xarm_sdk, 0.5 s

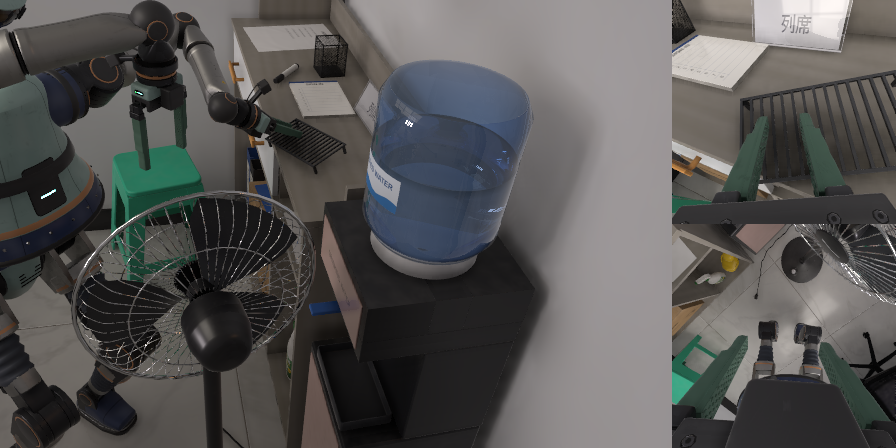R 406 58 1161, 0 0 -100, 0 -100 0, 80. L 348 569 956, 31 81 -49, 93 -36 1, 34. Camera 1104 -640 1768, -35 71 -61, 86 51 9
right.set_servo_cartesian([405.9, 58.2, 1160.9, -179.9, 0.0, 0.0])
right.set_gripper_position(850)
left.set_servo_cartesian([347.8, 569.2, 956.5, 178.8, -60.5, 70.2])
left.set_gripper_position(361)

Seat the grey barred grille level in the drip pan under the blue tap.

right.set_servo_cartesian([406.2, 58.9, 1160.7, -180.0, 0.0, 0.0])
left.set_servo_cartesian([346.9, 570.4, 976.6, 180.2, -59.8, 69.1])
left.set_gripper_position(359)
